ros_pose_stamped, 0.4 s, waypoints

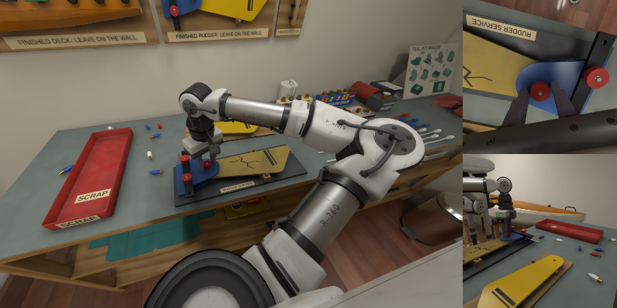R 609 -46 78, 0 0 -100, -43 90 0, 38. Base. Camera 248 -23 474, 68 -20 -71, -29 -96 0
pose: {position: {x: 0.6085, y: -0.0459, z: 0.0776}, orientation: {x: -0.219, y: 0.976, z: 0.001, w: 0.002}}
gripper: {position: 0.0378}
base: {forward: 0.0000, left: 0.0000, turn_left: 0.000}

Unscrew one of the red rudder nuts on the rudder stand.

pose: {position: {x: 0.6084, y: -0.0455, z: 0.0771}, orientation: {x: 0.240, y: 0.971, z: 0.000, w: 0.002}}
base: {forward: -0.0003, left: 0.0004, turn_left: 0.000}
